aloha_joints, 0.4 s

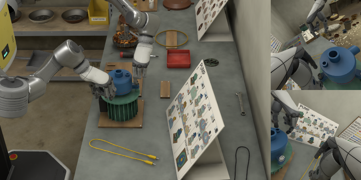R joints 73 72 -82 142 42 -81 109, 552 -211 216, 3 8 -100, 97 -24 1, 24, tips 14 22 134, 16 77 135, 6 47 80, -11 43 71. L joints 89 31 -80 73 125 -59 -43, 666 -49 191, -13 1 -99, 9 100 0, 25, tips 14 -21 134, 16 -76 136, 7 -47 80, -11 -44 71. Torso joints 723. Base. Camera 798 -1569 1246, -7 80 -59, 100 6 -4
[1.549, 0.542, -1.399, 1.281, 2.184, -1.029, -0.755, 0.24, 0.014, -0.021, 0.134, 0.016, -0.076, 0.136, 0.007, -0.047, 0.080, -0.011, -0.044, 0.071, 1.275, 1.264, -1.432, 2.480, 0.736, -1.422, 1.895, 0.23, 0.014, 0.022, 0.134, 0.016, 0.077, 0.135, 0.006, 0.047, 0.080, -0.011, 0.043, 0.071, 0.723, 0.000, 0.000, 0.000]

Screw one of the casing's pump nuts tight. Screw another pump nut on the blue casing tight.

[1.552, 0.542, -1.409, 1.287, 2.182, -1.017, -0.755, 0.12, 0.015, -0.030, 0.134, 0.017, -0.067, 0.135, 0.007, -0.047, 0.080, -0.011, -0.044, 0.071, 1.333, 0.977, -1.417, 2.459, 0.908, -1.881, 2.485, 0.12, 0.014, 0.031, 0.133, 0.017, 0.066, 0.134, 0.006, 0.047, 0.080, -0.011, 0.043, 0.071, 0.724, 0.000, 0.000, 0.000]
